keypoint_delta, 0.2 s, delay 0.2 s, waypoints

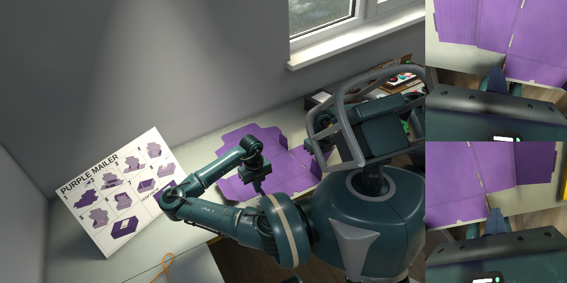R 257 829 839, 0 100 0, 92 0 38, 0. L 7 829 741, 0 100 1, 92 0 39, 0. Base. Camera 1698, -12 61 78, 98 19 0

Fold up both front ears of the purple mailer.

R460520480500500500500500500 L540520520504500502496500498 B500500500
